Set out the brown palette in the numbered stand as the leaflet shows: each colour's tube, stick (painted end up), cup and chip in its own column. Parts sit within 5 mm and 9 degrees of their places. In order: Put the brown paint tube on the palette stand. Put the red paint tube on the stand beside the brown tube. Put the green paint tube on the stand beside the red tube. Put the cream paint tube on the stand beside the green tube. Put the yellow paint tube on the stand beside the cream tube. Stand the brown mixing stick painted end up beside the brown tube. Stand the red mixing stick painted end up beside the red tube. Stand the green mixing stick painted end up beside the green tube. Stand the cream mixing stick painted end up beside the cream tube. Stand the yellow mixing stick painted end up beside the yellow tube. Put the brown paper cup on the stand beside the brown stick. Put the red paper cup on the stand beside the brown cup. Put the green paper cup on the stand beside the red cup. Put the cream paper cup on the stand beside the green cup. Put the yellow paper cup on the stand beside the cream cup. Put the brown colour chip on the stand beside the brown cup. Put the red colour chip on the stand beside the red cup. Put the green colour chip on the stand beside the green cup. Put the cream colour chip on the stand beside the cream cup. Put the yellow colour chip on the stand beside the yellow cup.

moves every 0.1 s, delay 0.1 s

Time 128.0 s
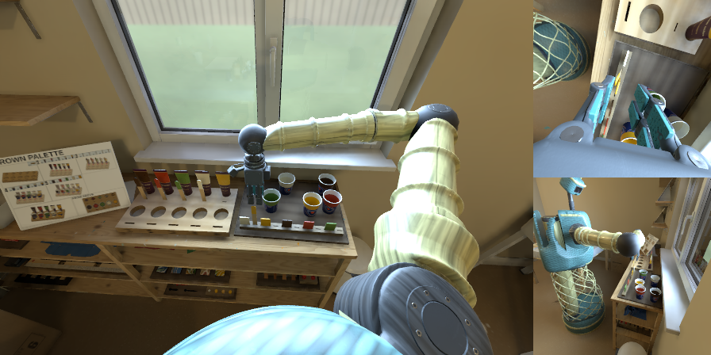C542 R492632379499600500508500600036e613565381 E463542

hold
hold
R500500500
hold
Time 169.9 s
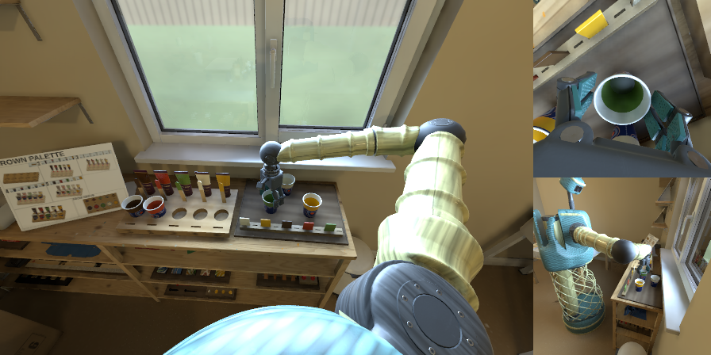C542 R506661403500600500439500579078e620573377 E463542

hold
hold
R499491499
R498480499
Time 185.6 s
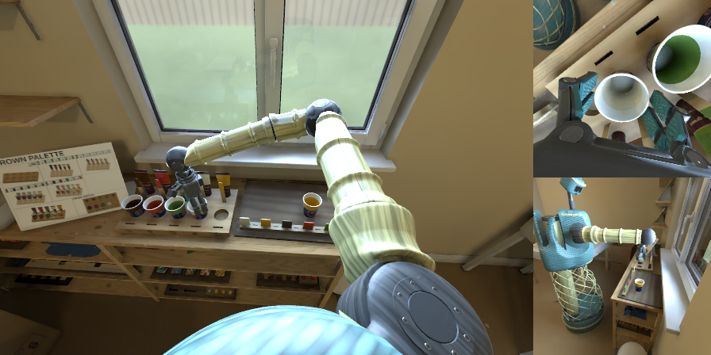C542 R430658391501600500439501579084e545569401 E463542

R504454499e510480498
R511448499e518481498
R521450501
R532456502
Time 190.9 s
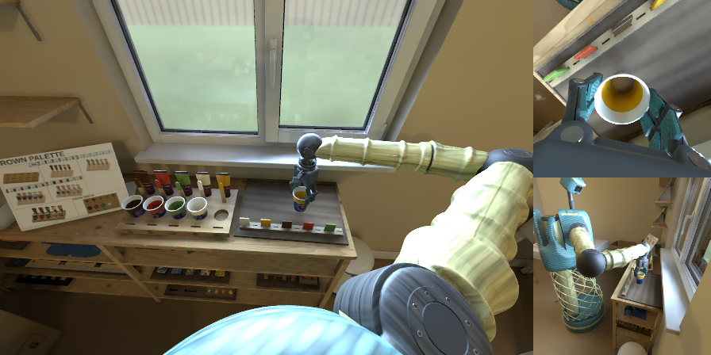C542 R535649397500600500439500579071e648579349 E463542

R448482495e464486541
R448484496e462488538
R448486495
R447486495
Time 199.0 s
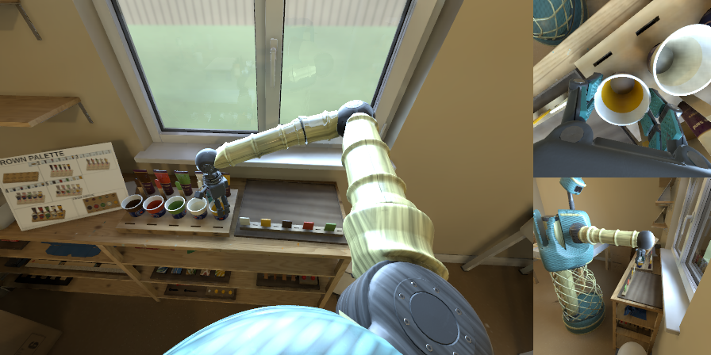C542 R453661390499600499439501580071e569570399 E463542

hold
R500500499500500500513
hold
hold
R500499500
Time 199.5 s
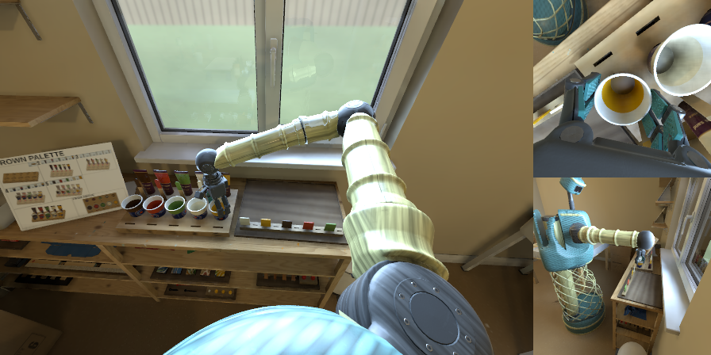C542 R453661390499600498439501580083e569570399 E463542

R500495500
R500486500
R500473499e504491498
R500460499e506487498
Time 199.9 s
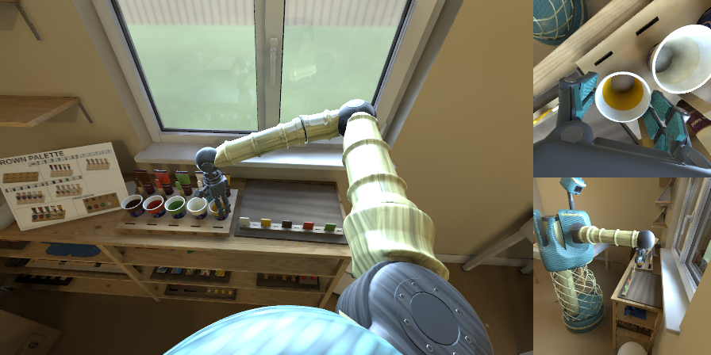C542 R453658390499600498439501580084e569568398 E463542

R504452498e510484497
R508447498e513479495
R515454496e519484493
R521462495
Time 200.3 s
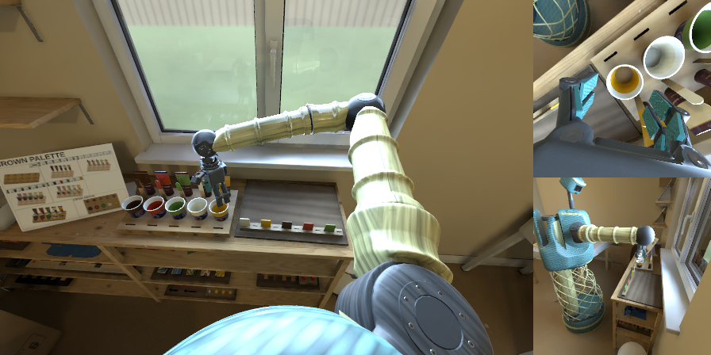C542 R454643390499600499439500580084e574563397 E463542

R526474494500504499460
R529486493500512499460
R533498492500517499460
R540509491500518499461
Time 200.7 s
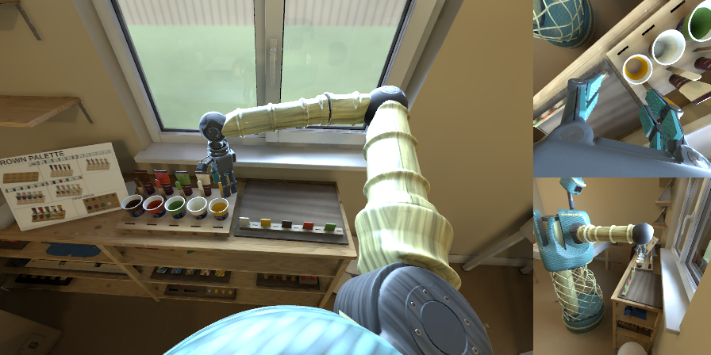C542 R464627388499600499443500582072e586558393 E463542

R547515490499517500500
R550519489499516500500
R549520489500516499500
R548521489500517499500
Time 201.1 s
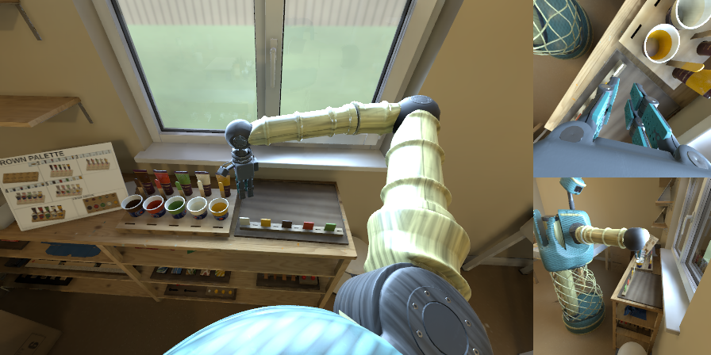C542 R485632383499600499469500595022e605562385 E463542

R545520489500518499500
R541520490500519499500
R535519492500516499500
R532519492500512499500
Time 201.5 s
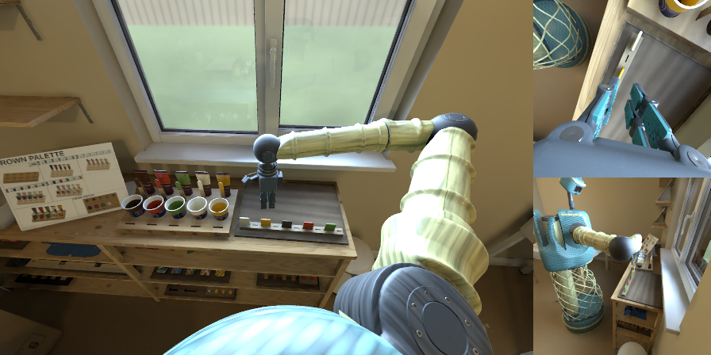C542 R504641379499600500496500600022e624569373 E463542

R531520493500508499500
R530524493
R524524494
R513520497
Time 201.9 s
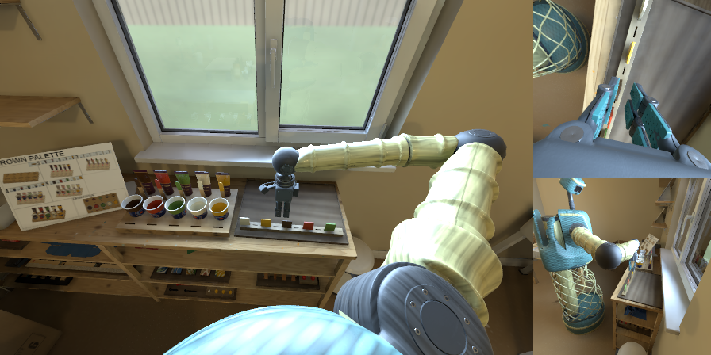C542 R517649377500600499509501600022e637575363 E463542

R504513499
R501508499
R500504499
hold
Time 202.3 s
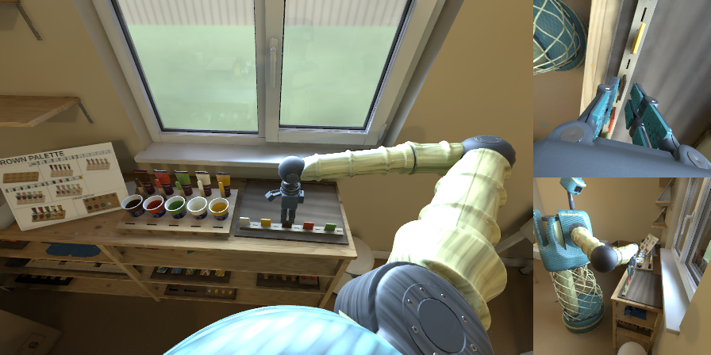C542 R522657376500600499508501600022e639576360 E463542

hold
hold
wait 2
R500505500501500500494
R500510500
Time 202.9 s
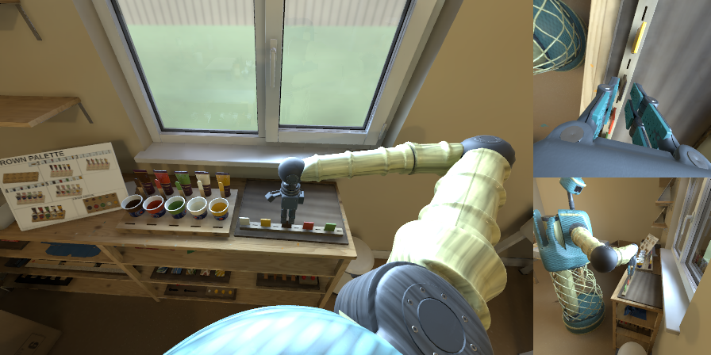C542 R522658375500600499508501600022e639576360 E463542

R500513500
R500512500
R500510500
R500506499
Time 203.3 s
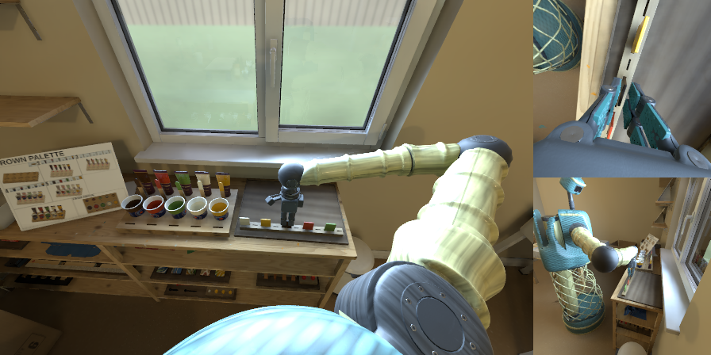C542 R522663376500600500509500600016e638577361 E463542

R499503499
hold
hold
R500499500500500501484
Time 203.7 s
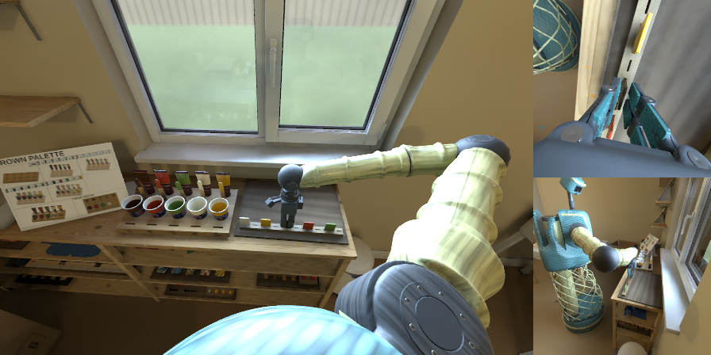C542 R522665376500600500509500600016e638577361 E463542

hold
hold
hold
hold
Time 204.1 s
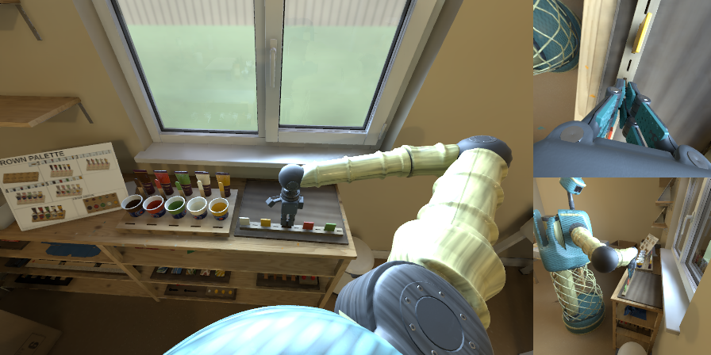C542 R522665376499600500509500600004e638577361 E463542

hold
R500492499
R499483499
R497475500
R494470500
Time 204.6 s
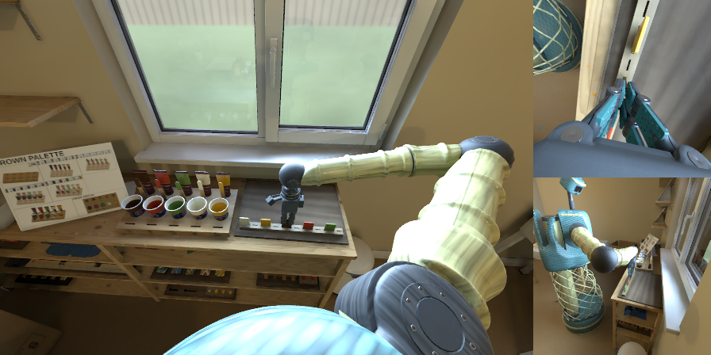C542 R522661376499600500508500600004e639577360 E463542

R482466500
R468465500e475489526
R456470501e462487536
R451477501
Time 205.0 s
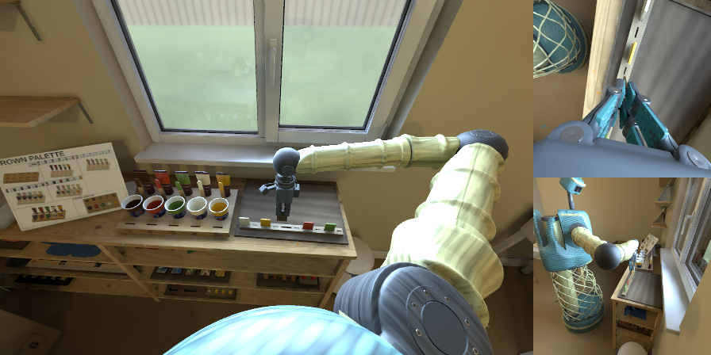C542 R514647376499600500509500600004e634573365 E463542

R448484501
R447488500500499500500
R445491500
R444494500
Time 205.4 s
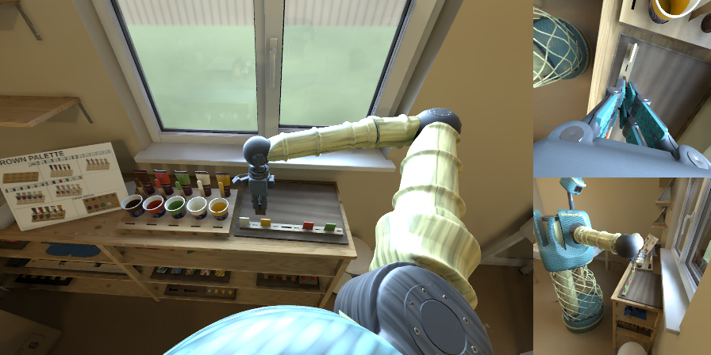C542 R493639376500600500508500600004e612566381 E463542

R445496500
R445497501501499501500e445493522
R445498501e446497519
R446500500
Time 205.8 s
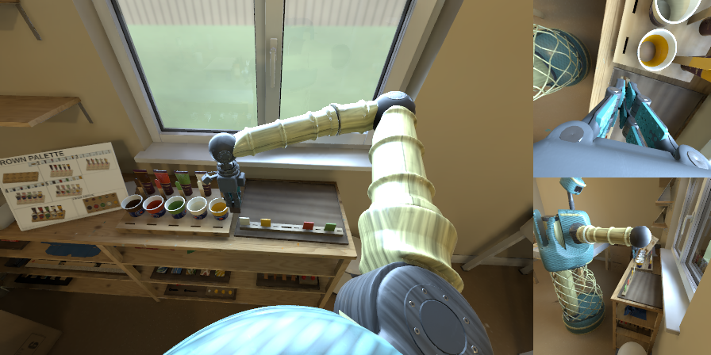C542 R469637376501600500507500600004e587561393 E463542

R445501500
R445501501
R446500501500499501500
R446500501e448502505
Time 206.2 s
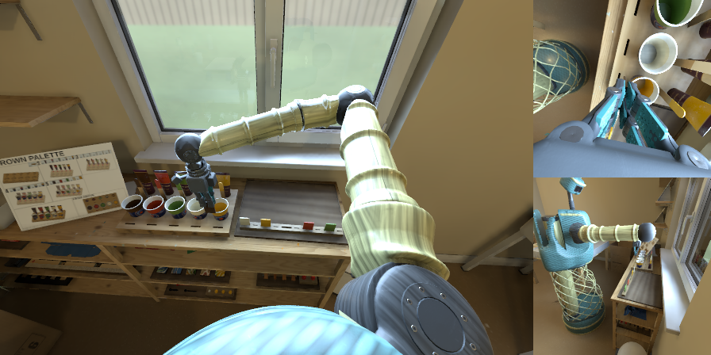C542 R445638376501600500507500600004e562559399 E463542

R446501501
R445502501
R445501502
R446501502
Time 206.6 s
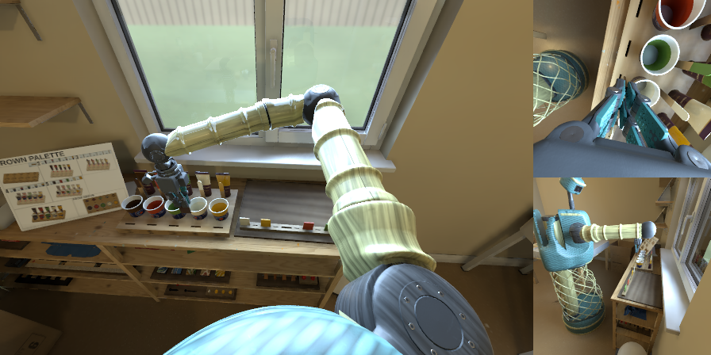C542 R422638376500600500506500600004e538559400 E463542

R446503501
R446504501501499501500e448508491
R446505502
R446506502
